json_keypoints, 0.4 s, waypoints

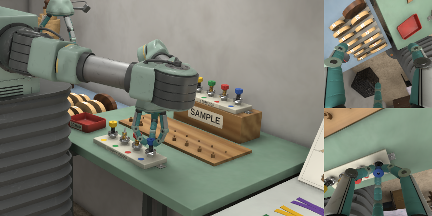R 347 -309 66, 0 0 -100, -78 -63 0, 17, tips 0 -15 147, 15 9 146, -15 9 146. L 382 231 260, 0 0 -100, 0 -100 0, 142, tips 0 82 147, 71 -41 147, -71 -41 147. Base. Camera -494 -1268 559, 64 70 -30, 75 -67 4
{"right": {"points": [346.9, -309.3, 185.9, 361.5, -297.2, 66.0, 332.5, -320.4, 65.9], "thumb": [0.0, -15.3, 146.7], "index": [14.7, 8.9, 146.3], "middle": [-15.0, 8.5, 145.9]}, "left": {"points": [382.6, 230.8, 380.1, 382.4, 149.9, 260.0, 382.1, 312.0, 260.2], "thumb": [0.0, 82.0, 146.6], "index": [71.1, -41.0, 146.5], "middle": [-71.1, -41.0, 146.5]}, "base": [0.0, 0.0, 0.000]}

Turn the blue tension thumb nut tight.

{"right": {"points": [346.4, -309.9, 186.6, 357.6, -310.2, 66.7, 335.5, -308.9, 66.6], "thumb": [0.0, 9.0, 133.0], "index": [-12.5, -6.8, 126.7], "middle": [11.5, -7.6, 126.6]}, "left": {"points": [382.1, 230.7, 380.3, 382.0, 149.7, 260.3, 381.8, 311.8, 260.3]}, "base": [-0.1, 0.0, 0.000]}
